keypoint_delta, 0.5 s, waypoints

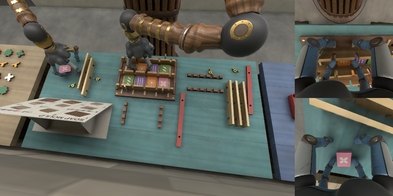R -520 764 484, 0 100 0, -56 0 -83, 95, tips 0 -57 179, 57 0 179, 0 57 178, -58 0 179. L -76 739 482, 9 99 -6, 77 -3 64, 89, tips 0 54 179, 51 0 177, 0 -55 179, -55 0 179. Base. Camera 1604, -6 94 33, 100 6 0

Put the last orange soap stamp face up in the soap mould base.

R500500500489500483511500517t500512500i488500500m500489500r512500500 L500486501483500484517499513t500488500i493500502m500514500r513500500 B500500500
